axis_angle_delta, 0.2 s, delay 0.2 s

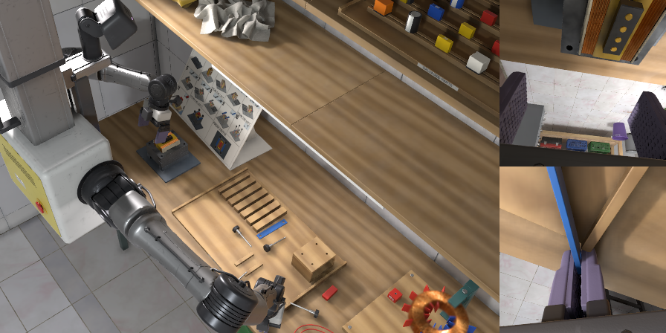R 242 -554 21, 0 0 -100, 56 -83 0, 4. L 400 174 149, -34 2 -94, -6 -100 0, 94. Base. Camera -344 -1048 1544, 47 47 -74, 73 -68 3

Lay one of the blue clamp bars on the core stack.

right position: 0.1 0.0 0.6; gripper: 0.0
left position: 0.1 -0.1 0.0
base: 0.0 0.0 0.0
